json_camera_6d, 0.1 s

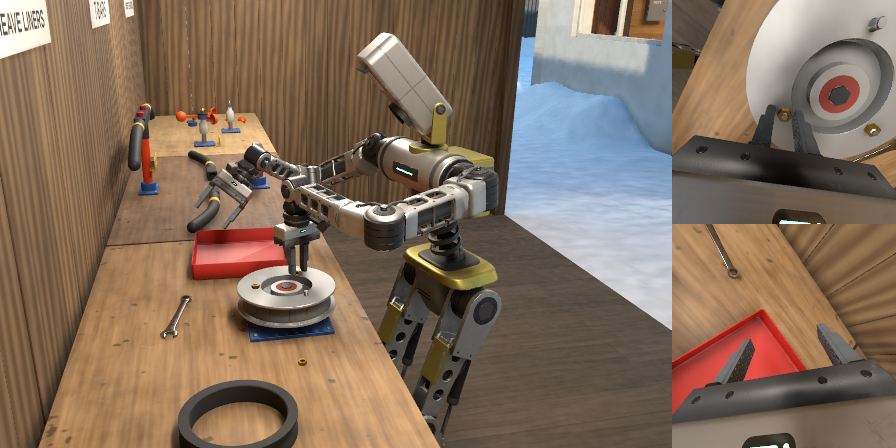R -352 -27 1818, -61 79 -12, -80 -60 7, 88. L -97 112 1622, 0 94 34, -76 22 -61, 25. Base. Camera 753, 0 -94 -33
{"right": {"position": [-0.352, -0.027, 1.818], "rotation": [0.017, -0.133, -0.991, -0.796, -0.602, 0.067], "gripper": 0.088}, "left": {"position": [-0.097, 0.112, 1.622], "rotation": [0.648, 0.259, -0.716, -0.762, 0.215, -0.611], "gripper": 0.025}, "base": [0.000, 0.000, 0.000]}

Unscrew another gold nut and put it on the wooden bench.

{"right": {"position": [-0.352, -0.027, 1.818], "rotation": [0.017, -0.133, -0.991, -0.796, -0.602, 0.067], "gripper": 0.088}, "left": {"position": [-0.097, 0.112, 1.622], "rotation": [0.213, 0.329, -0.920, -0.977, 0.069, -0.202], "gripper": 0.025}, "base": [0.000, 0.000, 0.000]}
